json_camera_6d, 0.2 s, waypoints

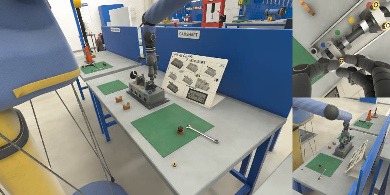R 45 -127 1049, 10 88 47, 19 -48 86, 0, tips 0 -14 159, 15 14 161, -15 -2 154. Camera 539, -10 -88 -47
{"arm": {"position": [0.045, -0.127, 1.049], "rotation": [-0.977, -0.002, 0.212, 0.187, -0.483, 0.855], "gripper": 0.000, "thumb": [0.000, -0.014, 0.159], "index": [0.015, 0.014, 0.161], "middle": [-0.015, -0.002, 0.154]}}

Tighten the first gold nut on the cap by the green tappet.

{"arm": {"position": [0.046, -0.127, 1.050], "rotation": [-0.947, -0.062, 0.314, 0.305, -0.479, 0.823], "gripper": 0.000, "thumb": [0.000, 0.006, 0.144], "index": [0.015, -0.008, 0.149], "middle": [-0.015, -0.006, 0.151]}}
